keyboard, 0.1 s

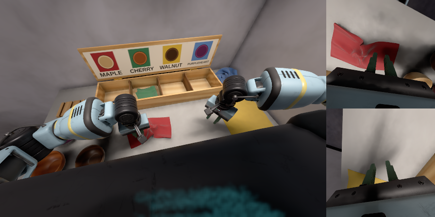R 245 477 265, 1 100 0, -69 1 72, 29. L -113 487 192, 1 100 0, -94 1 -33, 21. Base. Head -12 55. Camera 551, 0 82 57, 100 0 0

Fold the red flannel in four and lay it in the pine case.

R> a14 s1 q4 x5 L> a6 f2 s6 q1 x5
